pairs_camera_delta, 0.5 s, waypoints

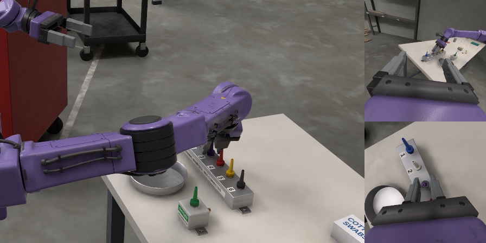R 74 64 1518, -16 51 85, 98 -2 19, 28. L -274 -229 1620, 94 30 -17, -29 43 -86, 94. Camera 819, 8 -88 -47

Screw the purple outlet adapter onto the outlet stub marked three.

R: position x=-2 y=+0 z=+0 rotation rx=+1.8 ry=-15.6 rz=-7.7 grip=-9 | L: position x=+0 y=+0 z=+1 rotation rx=+0.0 ry=+0.0 rz=+0.0
